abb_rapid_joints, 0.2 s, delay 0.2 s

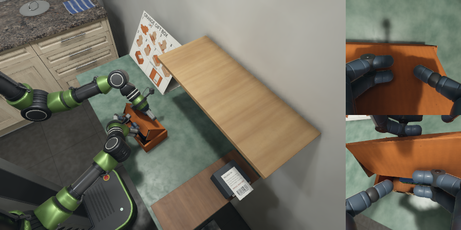R joints -17 -17 112 63 -64 61, 445 12 126, 58 41 -70, 34 -91 -25, 25, tips 0 -22 130, 12 20 130, -12 21 130. L joints -17 5 100 43 -73 106, 541 -9 130, 27 -17 -95, 7 -98 20, 26, tips 0 22 130, 12 -21 131, -12 -21 130. Torso joints 789. Base. Camera 349 -474 925, 30 44 -85, 83 -55 1
T_ROB_R: MoveAbsJ [-16.5,-17.3,112.3,62.7,-63.7,61.2], vmax, fine, tool0;
T_ROB_R: g_MoveTo 25.0;
T_ROB_R: Set_thumb [0.0,-21.8,129.9];
T_ROB_R: Set_index [11.5,20.0,130.3];
T_ROB_R: Set_middle [-11.5,20.6,130.4];
T_ROB_L: MoveAbsJ [-17.2,5.3,100.4,43.0,-73.3,106.4], vmax, fine, tool0;
T_ROB_L: g_MoveTo 25.9;
T_ROB_L: Set_thumb [0.0,22.2,129.7];
T_ROB_L: Set_index [11.5,-21.0,130.6];
T_ROB_L: Set_middle [-11.5,-20.6,130.3];
Set_torso [789.0];
Set_base [0.0,0.0,0.0];

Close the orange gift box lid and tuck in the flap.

T_ROB_R: MoveAbsJ [-16.7,-18.1,109.5,64.5,-62.2,57.7], vmax, fine, tool0;
T_ROB_R: g_MoveTo 26.4;
T_ROB_R: Set_thumb [0.0,-21.6,129.8];
T_ROB_R: Set_index [11.5,23.0,131.3];
T_ROB_R: Set_middle [-11.5,20.4,129.8];
T_ROB_L: MoveAbsJ [-17.8,3.6,101.2,42.9,-72.2,106.3], vmax, fine, tool0;
T_ROB_L: g_MoveTo 25.7;
T_ROB_L: Set_thumb [0.0,22.2,129.8];
T_ROB_L: Set_index [11.5,-20.7,130.4];
T_ROB_L: Set_middle [-11.5,-21.7,129.9];
